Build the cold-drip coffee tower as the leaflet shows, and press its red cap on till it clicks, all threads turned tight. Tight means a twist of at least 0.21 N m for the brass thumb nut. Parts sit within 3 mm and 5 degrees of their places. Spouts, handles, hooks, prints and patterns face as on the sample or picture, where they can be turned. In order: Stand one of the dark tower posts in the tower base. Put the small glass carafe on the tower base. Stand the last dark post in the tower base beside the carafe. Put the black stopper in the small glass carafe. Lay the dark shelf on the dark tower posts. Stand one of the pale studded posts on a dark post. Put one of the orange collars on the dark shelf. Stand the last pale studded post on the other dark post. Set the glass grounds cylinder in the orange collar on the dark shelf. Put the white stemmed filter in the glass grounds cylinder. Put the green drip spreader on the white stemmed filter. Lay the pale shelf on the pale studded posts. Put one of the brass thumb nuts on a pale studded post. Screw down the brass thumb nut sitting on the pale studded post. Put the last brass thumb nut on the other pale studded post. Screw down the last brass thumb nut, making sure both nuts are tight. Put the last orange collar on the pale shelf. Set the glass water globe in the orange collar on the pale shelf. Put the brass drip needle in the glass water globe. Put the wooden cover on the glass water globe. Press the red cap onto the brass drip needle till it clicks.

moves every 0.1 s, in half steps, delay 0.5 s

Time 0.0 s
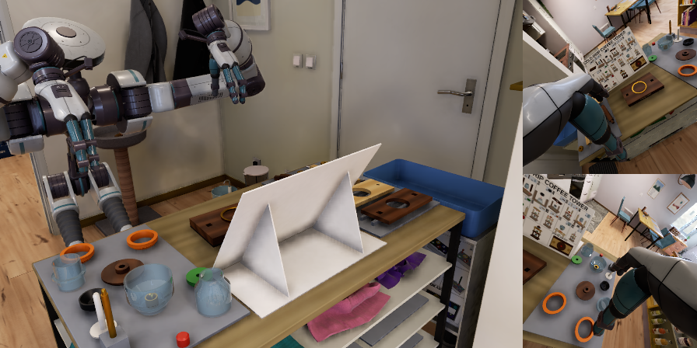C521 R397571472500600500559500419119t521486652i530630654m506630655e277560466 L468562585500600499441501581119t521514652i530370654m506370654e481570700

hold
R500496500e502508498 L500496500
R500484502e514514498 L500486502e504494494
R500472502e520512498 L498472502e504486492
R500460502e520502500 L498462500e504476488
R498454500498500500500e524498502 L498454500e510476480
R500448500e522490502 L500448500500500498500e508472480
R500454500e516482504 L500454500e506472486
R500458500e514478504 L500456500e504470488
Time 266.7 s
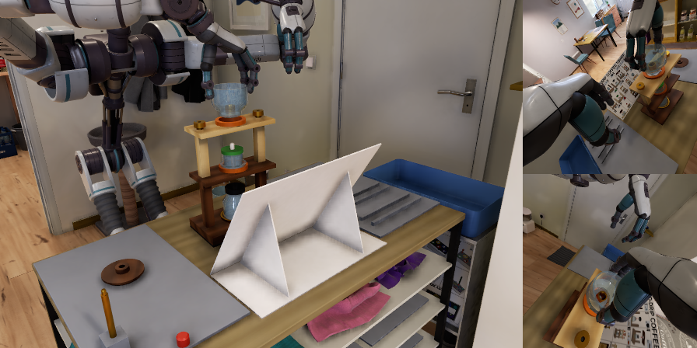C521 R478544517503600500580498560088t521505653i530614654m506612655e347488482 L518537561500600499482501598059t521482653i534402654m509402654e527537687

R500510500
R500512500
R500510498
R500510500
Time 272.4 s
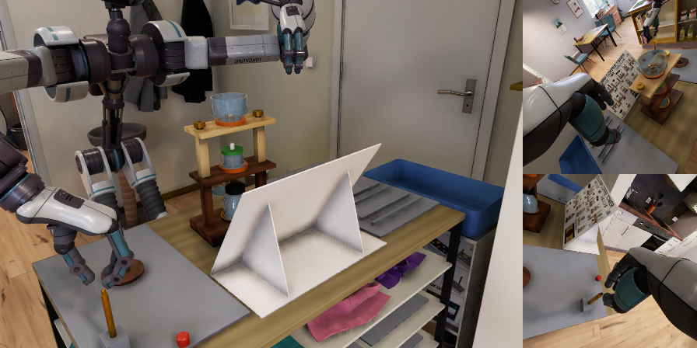C521 R431597395500600499599500512020t522538653i530578654m506579654e332528471 L518537561500600499482501598059t521482653i534402654m509402654e527537687

R500546500
R500542500
R500532500t500502500i500499500m500499500
R500518500t500505500i500496500m500495500
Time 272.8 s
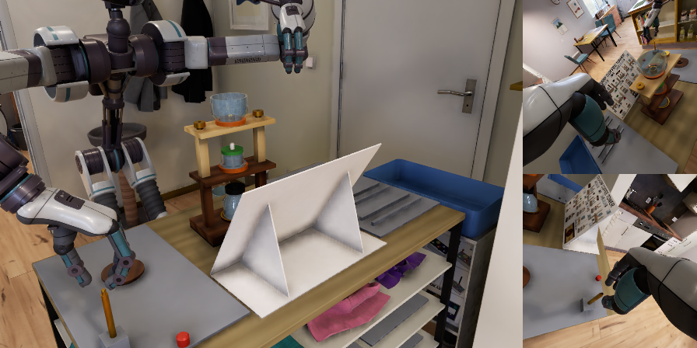C521 R431600396500600499599500512024t521536653i530580654m506581654e332530471 L518537561500600499482501598059t521482653i534402654m509402654e527537687

R500508500
Rt500504500i500496500m500495500
Rt500504500i500496500m500495500
Rt500504500i500496500m500495500
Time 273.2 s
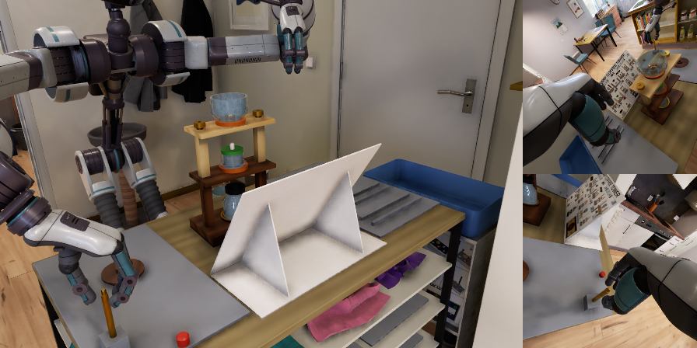C521 R431608396500600499599500512024t521536653i530580654m506580654e332534471 L518537561500600499482501598059t521482653i534402654m509402654e527537687

Rt500504500i500496500m500495500
Rt500504500i500495500m500495500
Rt500499500i500501500m500495500
Ri500501500m500495500
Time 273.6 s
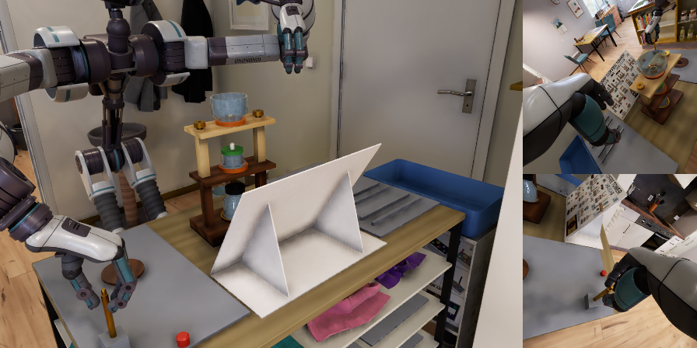C521 R431609396500600499599500512013t521541653i530575654m506574654e332535471 L518537561500600499482501598059t521482653i534402654m509402654e527537687

Rt501505499i500496499m500500499
R500498500t501510498i500492498m500500499
R500484500t501513496i500491497m500499498
R500466500i499491497
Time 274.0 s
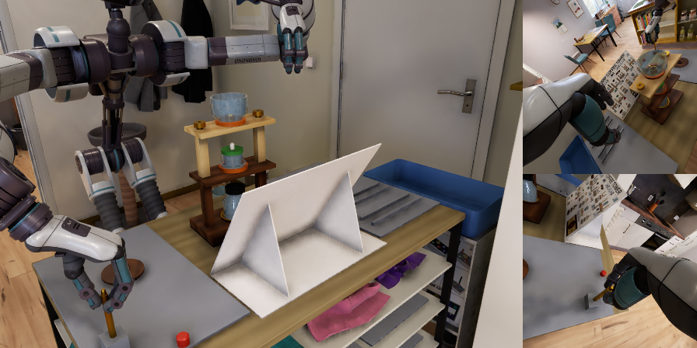C521 R431609396501600499599500512006t521544654i530572655m506568655e332535471 L518537561500600499482501598059t521482653i534402654m509402654e527537687

R500438500t502511497i499490497
R500414502t503510497
R500396502
R502388504500498500500
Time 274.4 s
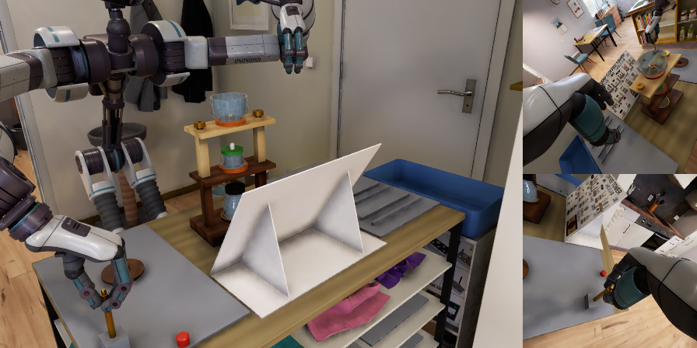C521 R431609396500600499599500512003t521546653i530572655m506566654e332535471 L518537561500600499482501598059t521482653i534402654m509402654e527537687

R504386506500496500500
R506386510500494500500e510444506
R506388514502492502500
R508386518502492502500
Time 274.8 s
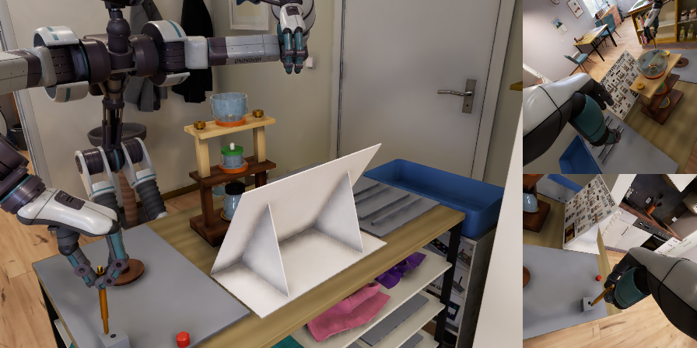C521 R431592396501600499599499512001t520547653i530572655m506565652e330527471 L518537561500600499482501598059t521482653i534402654m509402654e527537687

R510390522500492500500
R512390528500492500500
R514392534500492500500
R516394540500492500500
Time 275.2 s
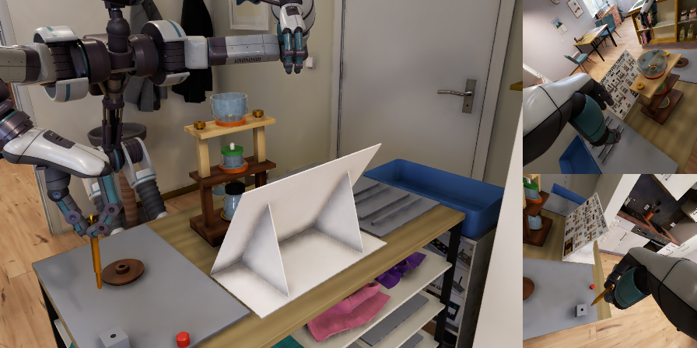C521 R432568398501600499599499516001t520547653i530572655m506565652e332515473 L518537561500600499482501598059t521482653i534402654m509402654e527536687

R520398546500492500500
R522402554502492502500e514448518
R526408562502492502500
R528414568500494500500t504510497
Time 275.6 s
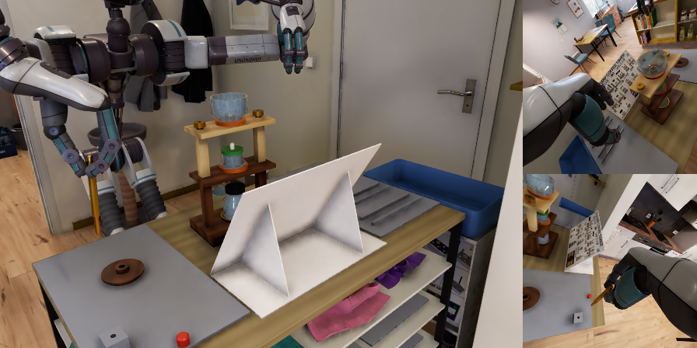C521 R434545404501600499598499522001t520547653i530572655m506565652e334506475 L518537561500600499482501598059t521482653i534402654m509402654e527537687

R530422576500492500500
R532428582500492500500
R536438588502492500500
R538446592502492500500
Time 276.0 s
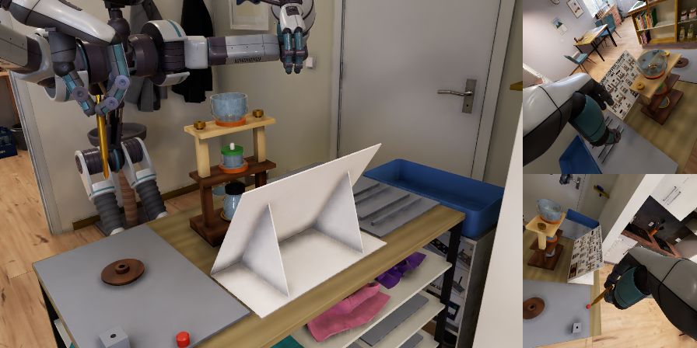C521 R438524415500600499596500528001t520547653i530572655m506565652e336496478 L518537561500600499482501598059t521482653i534402654m509402654e527537687

R540458596502492500500e496468516
R540466600500492500500
R540472602500492500500
R540478604502492498500
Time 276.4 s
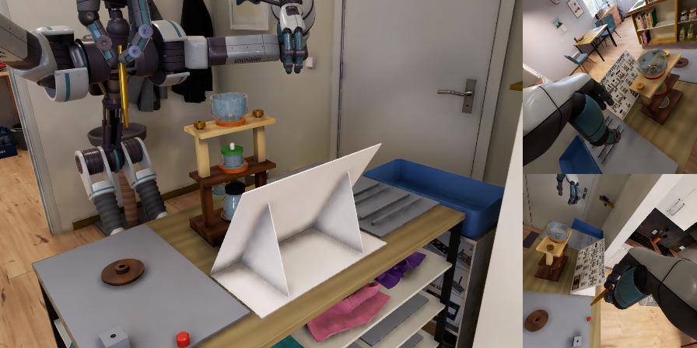C521 R445509432500600499594500533001t520547653i530572655m506565652e335488481 L518537561500600499482501598059t521482653i534402654m509402654e527537687

R542480604502492498500
R542484604502492500500
R544490604502492500500e516478514
R544496604502492500500e518476516
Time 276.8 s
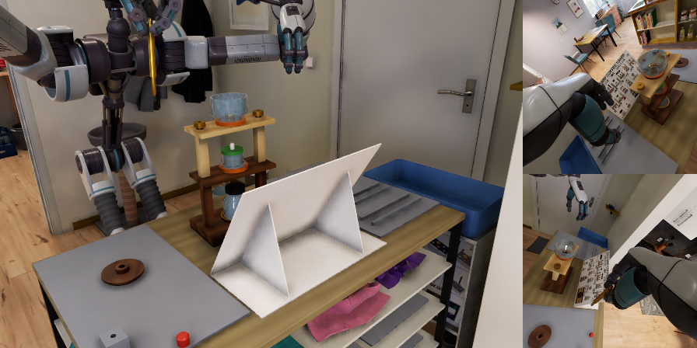C521 R453501453500600498592500538001t520547653i530572655m506565652e335481484 L518537561500600499482501598059t521482653i534402654m509402654e527537687

R542502606502492500500t505510497i500489496
R540510606502492498500
R540524602500492498500
R540538596500492500500
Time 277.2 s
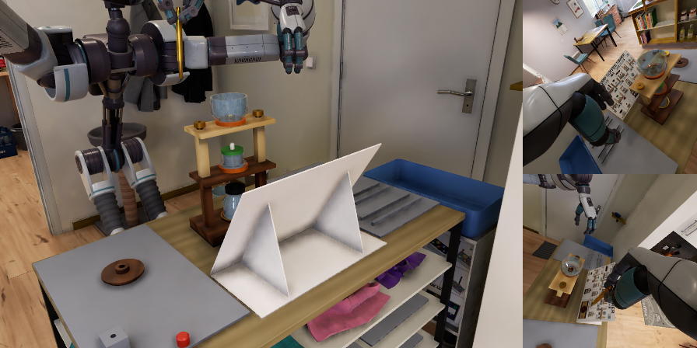C521 R462498475500600499590500544001t520547653i530572655m506565652e337477487 L518537561500600499482501598059t521482653i534402654m509402654e527537687

R536556586502492500500
R530574574502494498500
R522588552502496498500
R512594534e506522488
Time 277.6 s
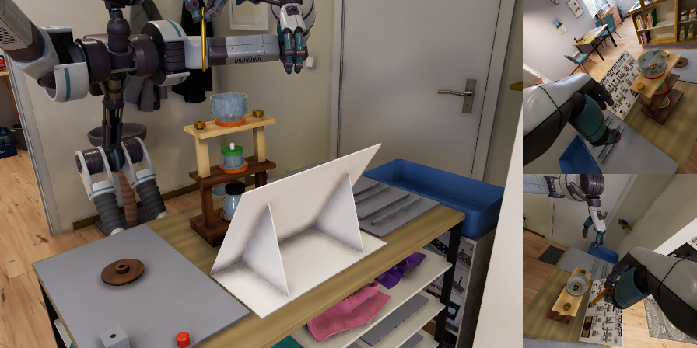C521 R471500497501600499587500549001t521547653i531572655m506565652e342473489 L518537561500600499482501598059t521482653i534402654m509402654e527537687

R504582516502498500500
R500558506
R500530500
hold
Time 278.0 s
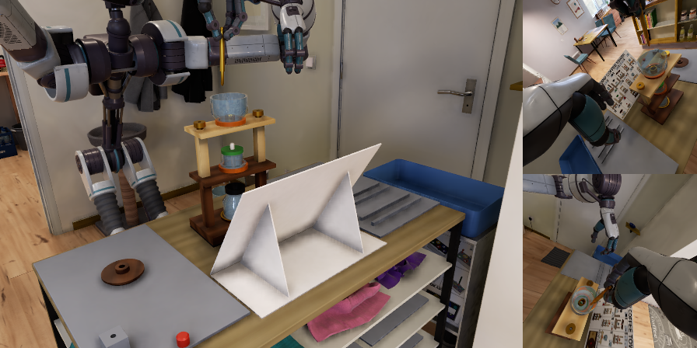C521 R478515513501600499585500553001t521547653i531572655m506565652e346475489 L518537561500600499482501598059t521482653i534402654m509402654e527537687

R500500500
hold
hold
R498504498502500496500
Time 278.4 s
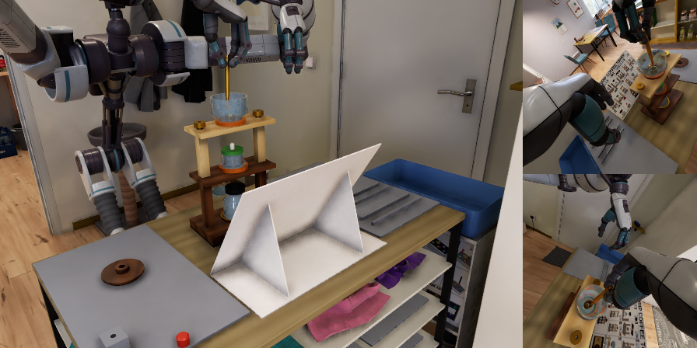C521 R479528515500600500585500553001t521546653i531572655m506565652e347479487 L518537561500600499482501598059t521482653i534402654m509402654e527537687

R498508496506500494500
R496510496508500494500
R496510498508500494500
R498510498
R500510500
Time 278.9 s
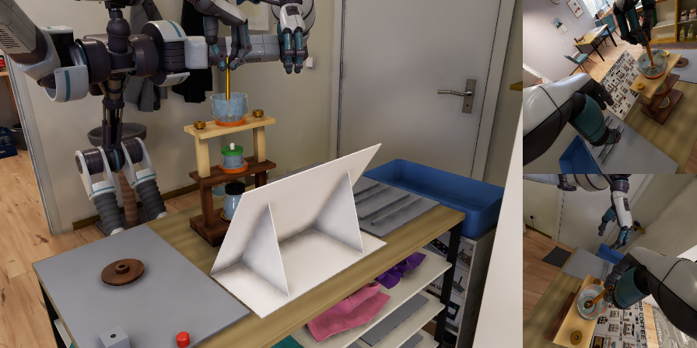C521 R479528515501600500585499553001t521546653i531572655m506565652e347479487 L518537561500600499482501598059t521482653i534402654m509402654e527537687

R500510502
R500510502
R500510500
R500512500
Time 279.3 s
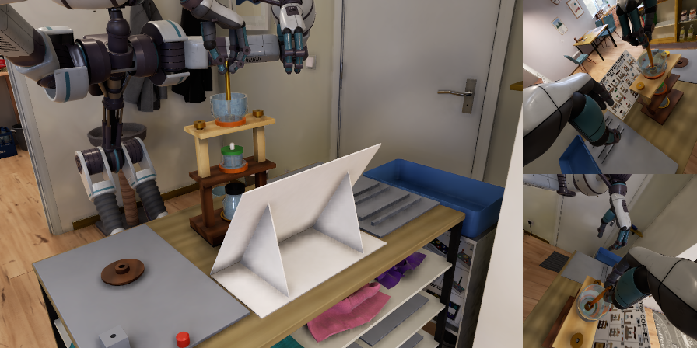C521 R478530515505600505584493553001t521546653i531572655m506565652e344483484 L518537561500600499482501598059t521482653i534402654m509402654e527537687

R500512500
R500510500
R500510500
R500510500
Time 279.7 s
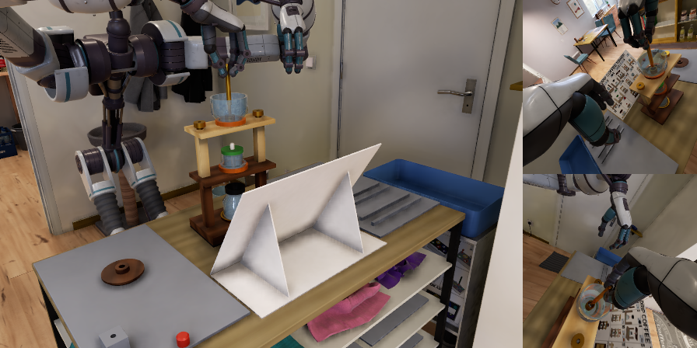C521 R478533515505600505584493553001t521546653i531572655m506565652e343485483 L518537561500600499482501598059t521482653i534402654m509402654e527537687

R500510500t505510498i499488496
R500510500
R500512500
R500512500
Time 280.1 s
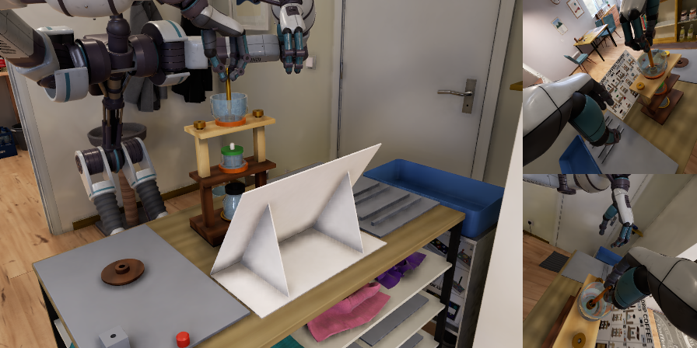C521 R478535515505600505584493553001t521546653i531572655m506565652e343486483 L518537561500600499482501598059t521482653i534402654m509402654e527537687

R500510500
R500510500
R500510500
R500512500
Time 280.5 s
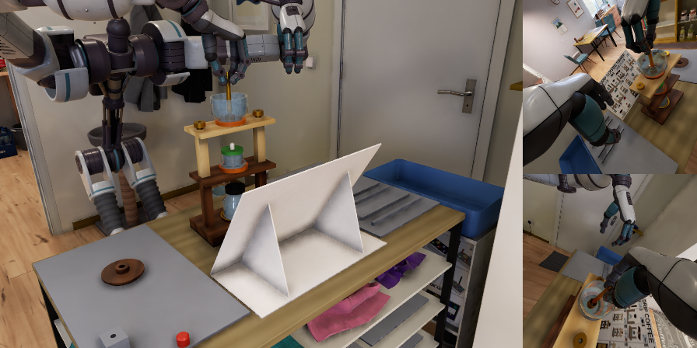C521 R478537515505600505584493553002t522546654i531571655m506565652e343486483 L518537561500600499482501598059t521482653i534402654m509402654e527537687

R500512500
R500510500
R500510500
R500510500
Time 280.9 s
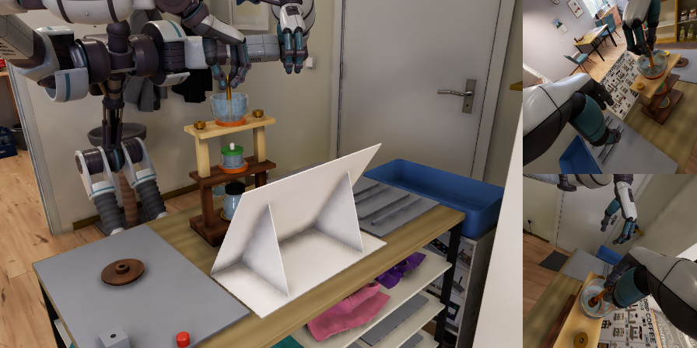C521 R478540515505600505584493553002t522546654i531572655m506565652e344487482 L518537561500600499482501598059t521482653i534402654m509402654e527537687

R500510500
R500510500
hold
hold
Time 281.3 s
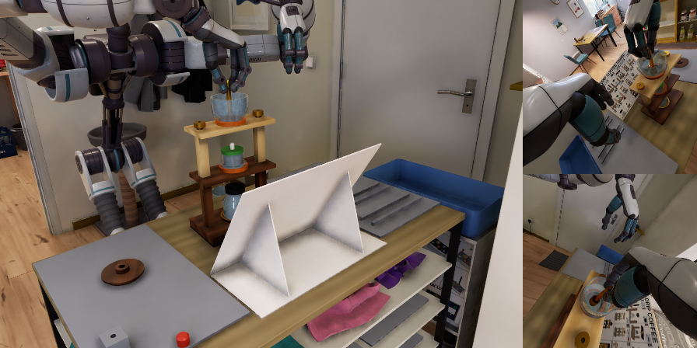C521 R478542515505600505584493553002t522546654i531571655m506565652e344488482 L518537561500600499482501598059t521482653i534402654m509402654e527537687

R500502500500498500500t503508498i499491497
R502502500500496500500t501503499i500497499
Rt500499500i500501500
Rm500501500
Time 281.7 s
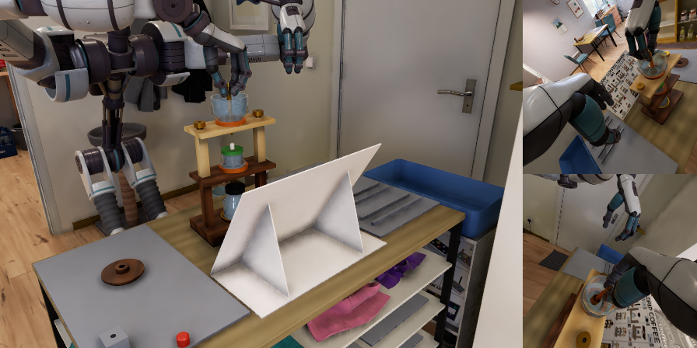C521 R478544515505600505584493553002t522546654i531572655m506565652e344489481 L518537561500600499482501598059t521482653i534402654m509402654e527537687

Rt500499500i500501500m500502500
R500496500t500499500
R500480500500502500500t500497500i500503500m500504500
R500458500500504500500t500499500i500501500m500502501
R496432502t500496500i500503500m500505501
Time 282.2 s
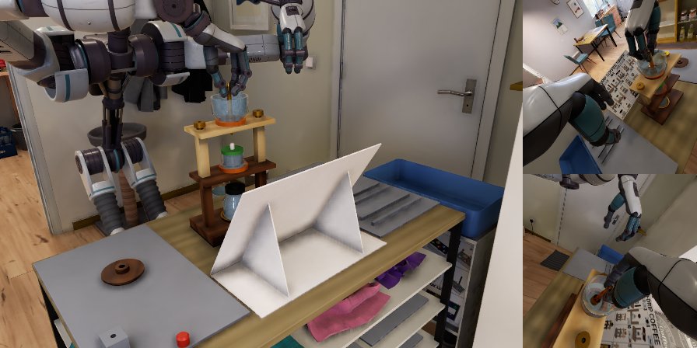C521 R479544515505600505583493555004t522545654i531573655m506565652e344490481 L518537561500600499482501598059t521482653i534402654m509402654e527537687

R486416506t500494499i499505499m500509501
R456426514t500491499i499508499m500512501
R426450518t500490500i499510500m500513501
R408488504t500489500i500510500m500512501e412494500
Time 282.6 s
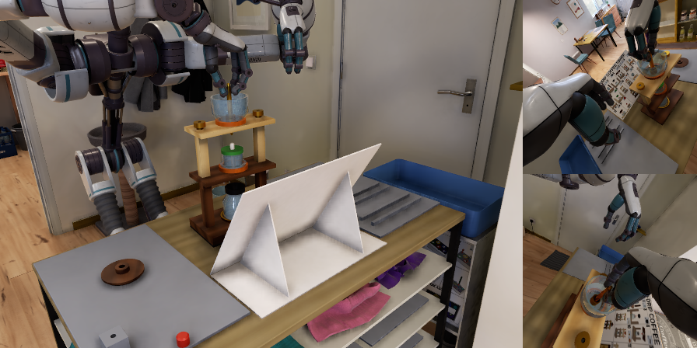C521 R479542515505600505584493554009t522543654i531575655m506568652e344488482 L518537561500600499482501598059t521482653i534402654m509402654e527537687

R404520484500500502500t500489500i500510500m500512500
R414544462500500502500t500489500i500510500m500511500
R428554444t500489500i500511500m500511500
R438560434500500502500t500489500i500511500m500511500
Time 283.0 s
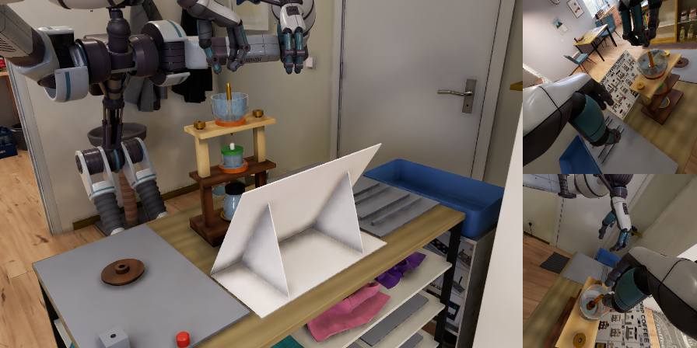C521 R473527517505600505584493553024t522536653i530582655m506579654e336482484 L519537561500600499482501598059t521482653i534402654m509402654e527537687

R442560432t500489500i500511500m500511500
R444560430498500502500t500489500i500511500m500511500
R446560428t500488500i500511500m500511500
R450562426498500502500t500488500i500511500m500511500e460538496
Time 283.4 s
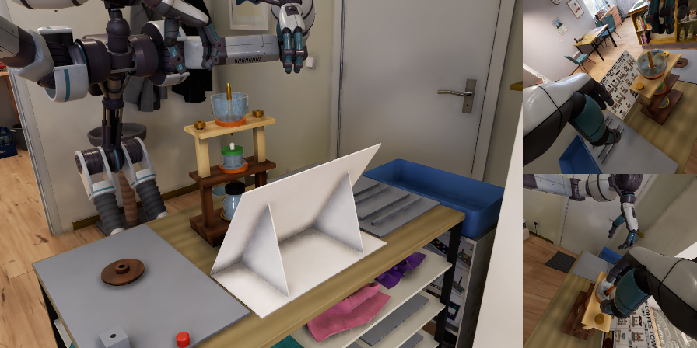C521 R454531513506600504585493553052t521522653i530595655m506594654e317488482 L518537561500600499482501598059t521482653i534402654m509402654e527537687

R452562424t500489500i500510500m500511500e464534498
R454564428498500502500t500490500i500509500m500510500
R456568430
R458572432498500502500i500502500
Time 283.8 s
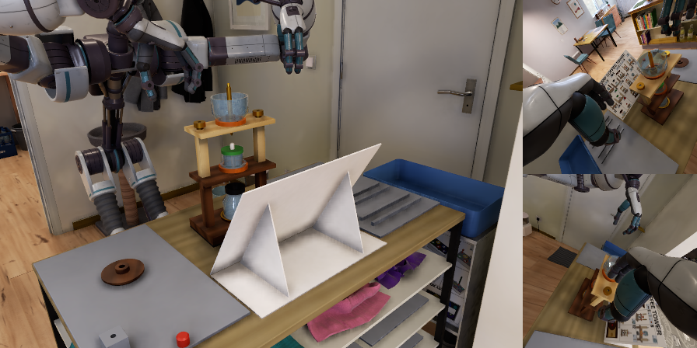C521 R442544498505600504585494553080t521508653i530609655m505608654e306499480 L518537561500600499482501598059t521482653i534402654m509402654e527537687

R460576436498500502500
R462580442
R466584446498500502500e486532498
R470590450e490528498
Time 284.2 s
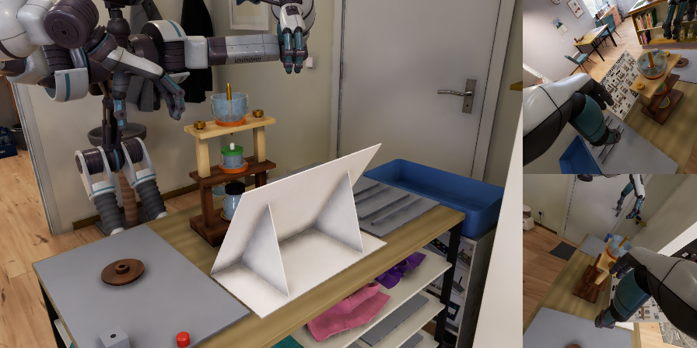C521 R433555484504600503585495553105t521495653i530622655m505620654e299505479 L518537561500600499482501598059t521482653i534402654m509402654e527537687

R472594456
R476596462
R480600468498500502500
R484602474
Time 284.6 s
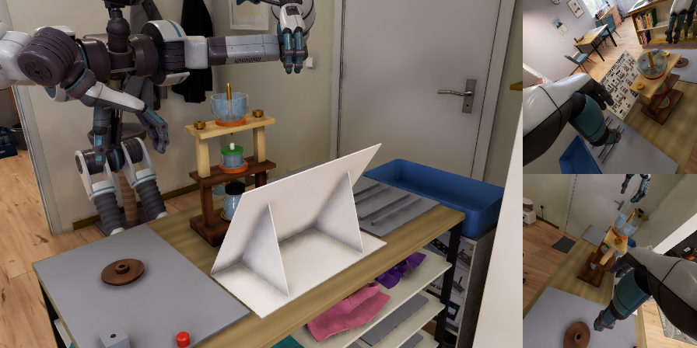C521 R423574469503600502585496553111t521492653i530624655m505623654e293515479 L518537561500600499482501598059t521482653i534402654m509402654e527537687

R486604480e508532494
R490602486498500500500e510532494
R494596490e512532494
R498576496e510522496
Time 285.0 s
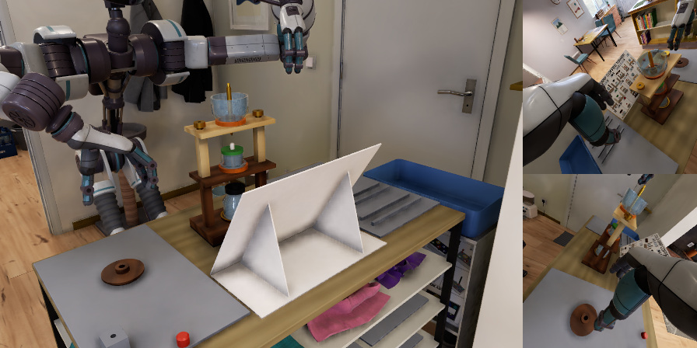C521 R418593460503600502585497553111t521492653i530624655m505623654e293523478 L518537561500600499482501598059t521482653i534402654m509402654e527537687

R498554498
R500526500
R500510502
hold
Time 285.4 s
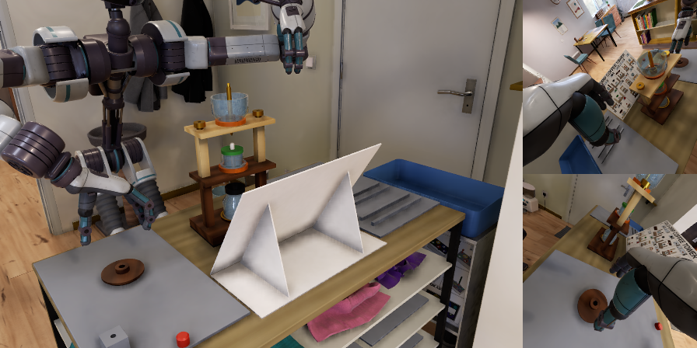C521 R415615456502600501584498554111t521492653i530624655m505623654e295530476 L518537561500600499482501598059t521482653i534402654m509402654e527537687

hold
R500512500
R500526500
R500538500
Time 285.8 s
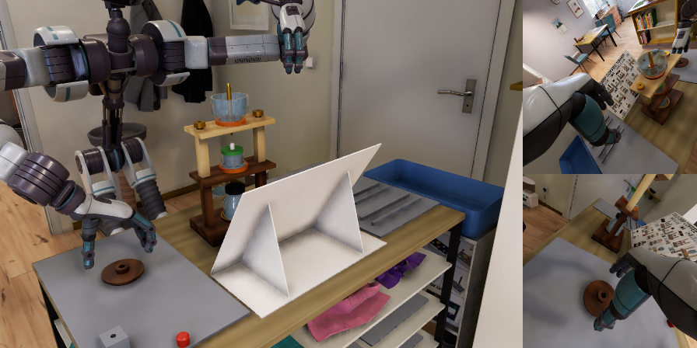C521 R415625455502600501584498554111t521492653i530624655m505623654e297532476 L518537561500600499482501598059t521482653i534402654m509402654e527537687

R500540498498502500500
R500536498
R500528500t500502500m500498500
R500516500t500505500i500496500m500495500
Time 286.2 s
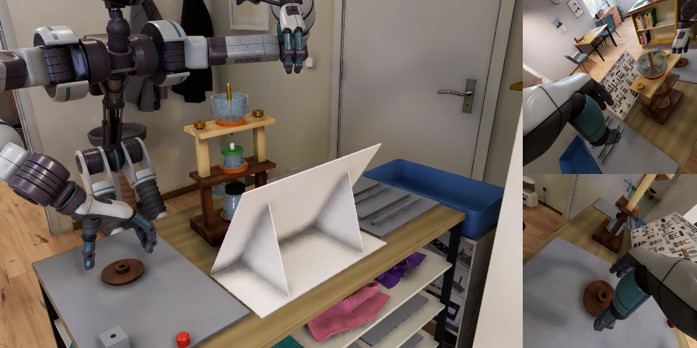C521 R415627455502600501584498554111t521492653i530624655m505623654e297533475 L518537561500600499482501598059t521482653i534402654m509402654e527537687

R500508500t500508500i500493500m500491500
Rt500510500i500490500m500490500
Rt500510500i500490499m500495500
Rt500505500i500497499m500495500
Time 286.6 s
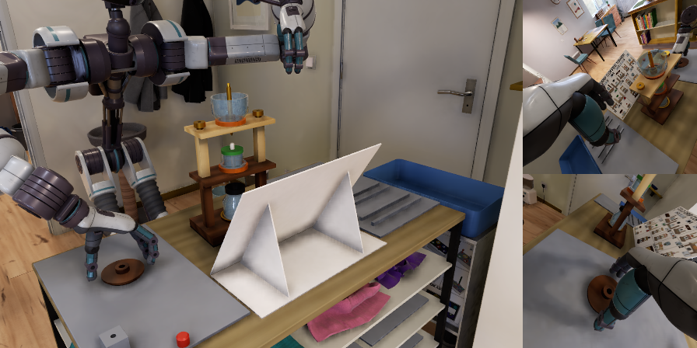C521 R415635455502600500585499553111t521493653i530624655m505623654e299536475 L518537561500600499482501598059t521482653i534402654m509402654e527537687

Rt500503500i500501500m500499500
Rt500509501i500498501m500497500
Rt500515501i499493501m500496500
R500500500t501516501i499491501m500495500
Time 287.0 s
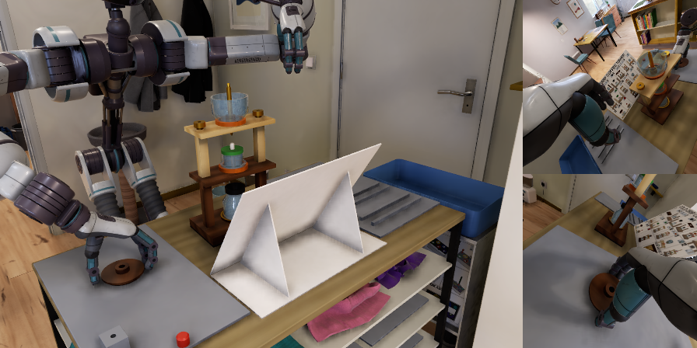C521 R415636455502600500585499553096t521499653i530616655m505615654e299537475 L518537561500600499482501598059t521482653i534402654m509402654e527537687

R500486500t501516501i500491501m501494500
R502466500m501493500
R502438500
R502418502
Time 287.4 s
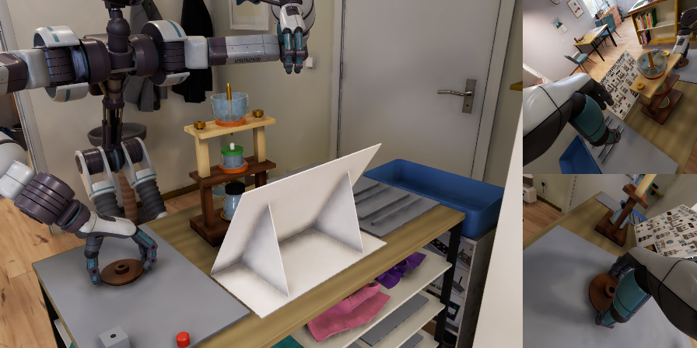C521 R415636455502600500585499553093t521501653i530615655m505613654e299537475 L518537561500600499482501598059t521482653i534402654m509402654e527537687

R502400506e480456508
R506392512
R510390516
R514394520
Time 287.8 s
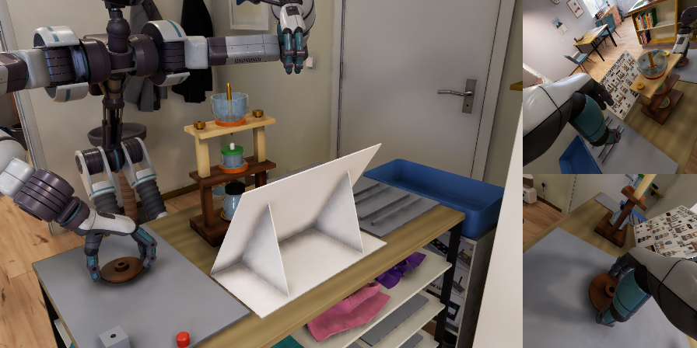C521 R415631455502600500585499553091t522502653i530614655m506613654e297534475 L518537561500600499482501598059t521482653i534402654m509402654e527537687

R518394526
R520396532e500458506
R524398538e502456506
R528402544e508460504
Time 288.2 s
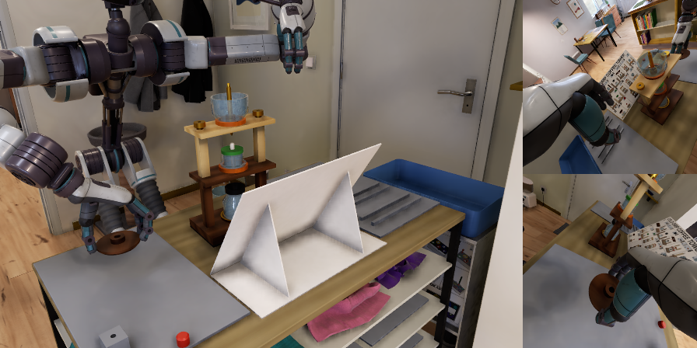C521 R416610457502600499585499553091t522502653i530614655m506613654e293526477 L518537561500600499482501598059t521482653i534402654m509402654e527537687

R530408550e510462504
R534408554e516456504
R536416560
R540418564500500500500
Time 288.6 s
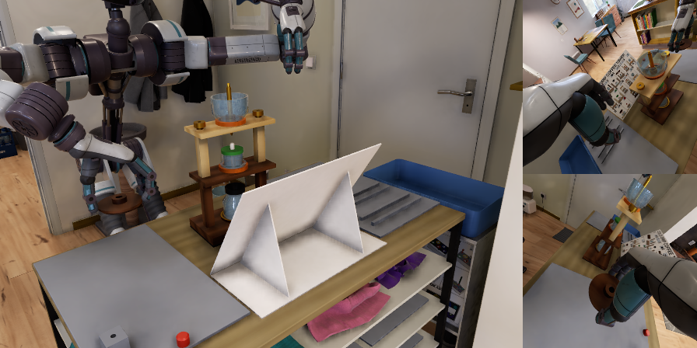C521 R419591462502600500585499553091t522502653i530614655m506613654e292520478 L518537561500600499482501598059t521482653i534402654m509402654e527537687

R542424568
R544426572
R546430574
R548434574e544450506
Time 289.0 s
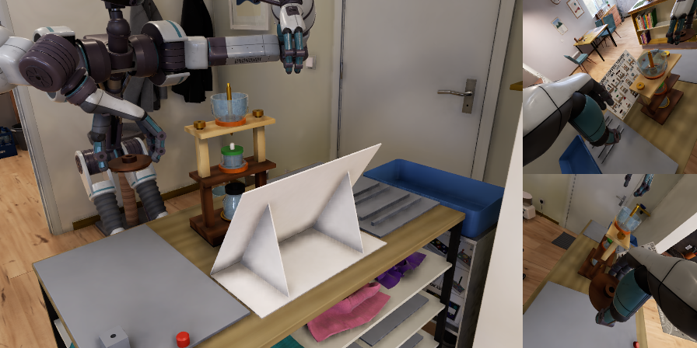C521 R425571472502600500585499553091t522502653i530614655m506613654e295511479 L518537561500600499482501598059t521482653i534402654m509402654e527537687

R550434574e546448508
R552434574e550448510
R554438572500502500500e554448512
R558436570e558448514
